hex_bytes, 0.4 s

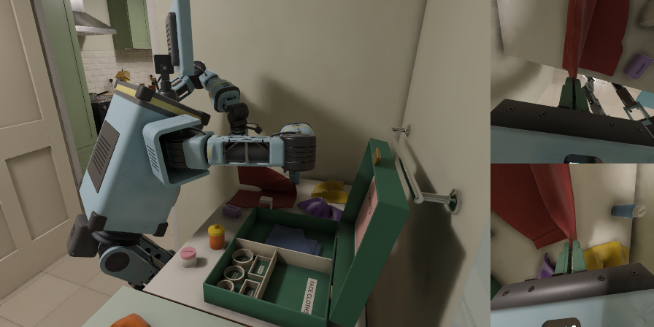R 196 485 1080, 9 95 29, 34 -31 89, 5. L -24 420 1148, 4 99 9, -35 10 -93, 3. Base. Camera 1389, 0 36 93, 100 0 0

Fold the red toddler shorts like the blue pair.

7FD7837F17B88027FEFFF7F68D68148168057FFFFF800800800
